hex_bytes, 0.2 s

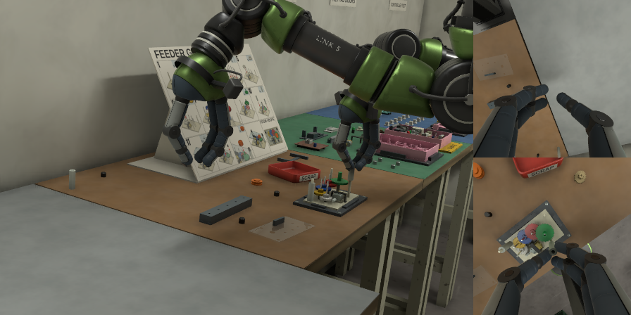R 262 305 1233, 4 99 9, 88 -8 46, 1, tips 0 -9 146, 12 12 148, -12 5 145. L -41 243 941, 0 100 0, -81 0 -59, 13, tips 0 16 145, 12 -14 147, -12 -14 146. Base. Camera 391, 2 25 97, 100 -9 0

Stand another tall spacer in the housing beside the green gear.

7F97F688D800800800FFF800800800800800800800800800800800800800800800E66800800800800800800800800800800800800
